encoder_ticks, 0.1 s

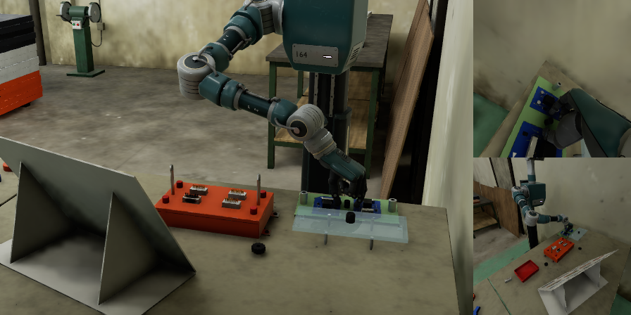R joints 70 9 -100 92 78 -41 -15, 388 218 24, 1 3 -100, -13 99 3, 16, tips 14 25 124, 16 68 126, 6 43 73, -9 39 64, -21 38 58. Torso joints 727. Base. Camera 1604 543 624, -83 -43 -37, -46 89 0
2842,2152,915,3100,2934,1582,1874,16,14,25,124,16,68,126,6,43,73,-9,39,64,-21,38,58,727,0,0,2048

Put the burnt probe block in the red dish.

2847,2154,919,3106,2936,1577,1877,16,15,25,124,16,68,125,6,43,74,-10,39,65,-21,38,58,727,0,0,2048
